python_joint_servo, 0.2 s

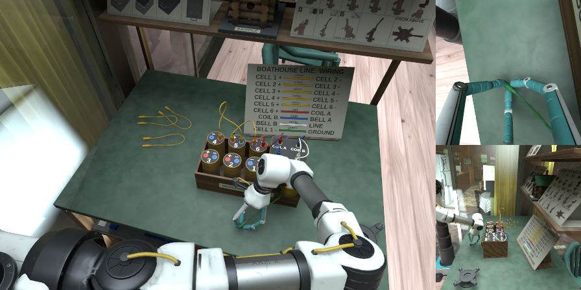R joints 71 78 -99 96 -79 72 -120, 351 -363 15, -23 24 -94, 65 -68 -34, 12, tips 0 -14 199, 10 5 200, -11 6 201. Torso joints 450. Base. Camera -65 -389 992, 60 14 -78, 19 -98 -3
arm.servo_j([1.244, 1.362, -1.733, 1.682, -1.379, 1.252, -2.103])
arm.gripper.move(0.012)
arm.move_thumb(0.000, -0.014, 0.199)
arm.move_index(0.010, 0.005, 0.200)
arm.move_middle(-0.011, 0.006, 0.201)
torso.move(0.450)
base.move(0.000, 0.000, 0.000)

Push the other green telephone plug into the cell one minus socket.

arm.servo_j([1.304, 1.388, -1.722, 1.894, -1.637, 1.276, -1.748])
arm.gripper.move(0.000)
arm.move_thumb(0.000, -0.008, 0.197)
arm.move_index(0.001, 0.000, 0.196)
arm.move_middle(0.001, -0.001, 0.196)
